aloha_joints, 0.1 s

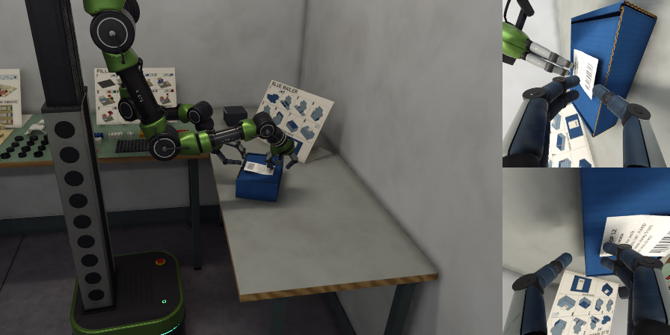R joints 2 12 91 9 -58 -152, 635 -162 901, 15 43 -89, -94 35 2, 42, tips 0 -29 145, 12 32 147, -12 28 146. L joints -45 -1 105 -7 -86 21, 487 -106 917, 79 -35 -50, -46 20 -86, 18, tips 0 18 145, 12 -17 147, -12 -17 147. Torso joints 676. Base. Camera 145 -1480 1613, 24 85 -46, 97 -25 4
[-0.784, -0.015, 1.832, -0.120, -1.493, 0.365, 0.14, 0.000, 0.018, 0.145, 0.012, -0.017, 0.147, -0.012, -0.017, 0.147, 0.030, 0.214, 1.583, 0.151, -1.008, -2.660, 0.33, 0.000, -0.029, 0.145, 0.012, 0.032, 0.147, -0.012, 0.028, 0.146, 0.676, 0.000, 0.000, 0.000]

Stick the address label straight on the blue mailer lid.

[-0.783, -0.006, 1.819, -0.120, -1.491, 0.364, 0.14, 0.000, 0.017, 0.145, 0.012, -0.018, 0.147, -0.012, -0.017, 0.147, 0.027, 0.199, 1.570, 0.147, -0.952, -2.671, 0.24, 0.000, -0.029, 0.145, 0.012, 0.006, 0.142, -0.012, 0.028, 0.146, 0.675, 0.000, 0.000, 0.000]
